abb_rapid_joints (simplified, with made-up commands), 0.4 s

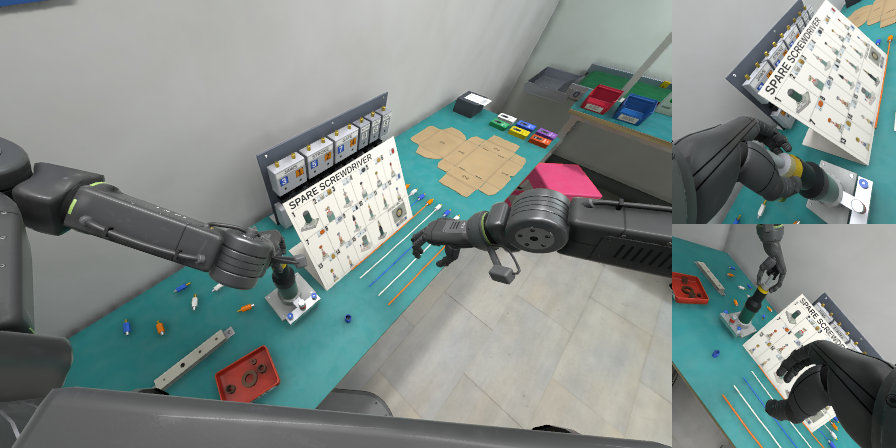R joints 107 68 -124 131 81 -36 2, 402 -167 256, 0 0 -100, 50 87 0, 31, tips 13 18 105, 20 61 105, 5 61 105, -8 34 56, -18 33 50. L joints 98 47 -126 141 33 -80 121, 395 151 218, 1 -7 -100, -97 -22 1, 32, tips 12 -17 104, 20 -61 105, 5 -62 106, -8 -34 55, -18 -33 50. Torso joints 790. Base. Head 4 52. Camera 128 6 703, 61 5 -79, 8 -100 0
T_ROB_R: MoveAbsJ [107.1,68.3,-123.6,130.6,81.5,-35.6,2.4], v10, fine, tool0;
T_ROB_R: g_MoveTo 30.9;
T_ROB_R: Set_thumb [12.8,17.6,104.6];
T_ROB_R: Set_index [19.8,61.1,105.1];
T_ROB_R: Set_middle [5.4,61.1,105.3];
T_ROB_R: Set_ring [-8.3,33.9,55.8];
T_ROB_R: Set_little [-18.0,32.8,50.3];
T_ROB_L: MoveAbsJ [98.4,47.3,-125.9,141.3,33.4,-79.7,121.3], v10, fine, tool0;
T_ROB_L: g_MoveTo 31.8;
T_ROB_L: Set_thumb [11.9,-17.5,104.0];
T_ROB_L: Set_index [20.2,-61.4,105.3];
T_ROB_L: Set_middle [4.8,-62.3,105.5];
T_ROB_L: Set_ring [-8.2,-34.0,54.7];
T_ROB_L: Set_little [-18.2,-32.8,49.7];
Set_torso [790.0];
Set_base [0.0,0.0,0.0];
Set_head [4.3,52.0];

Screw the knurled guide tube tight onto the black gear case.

T_ROB_R: MoveAbsJ [107.0,68.4,-123.7,130.6,81.4,-35.4,2.3], v10, fine, tool0;
T_ROB_R: g_MoveTo 30.5;
T_ROB_R: Set_thumb [13.0,17.5,104.6];
T_ROB_R: Set_index [19.7,61.2,105.1];
T_ROB_R: Set_middle [5.3,61.4,105.3];
T_ROB_R: Set_little [-17.8,32.8,50.4];
T_ROB_L: MoveAbsJ [113.1,24.8,-138.8,135.8,55.9,-80.2,158.8], v300, fine, tool0;
T_ROB_L: g_MoveTo 31.4;
T_ROB_L: Set_thumb [12.0,-17.3,104.0];
T_ROB_L: Set_index [20.1,-60.6,105.2];
T_ROB_L: Set_middle [4.8,-61.9,105.5];
T_ROB_L: Set_ring [-8.2,-34.1,54.8];
T_ROB_L: Set_little [-18.1,-32.9,50.0];
Set_torso [791.0];
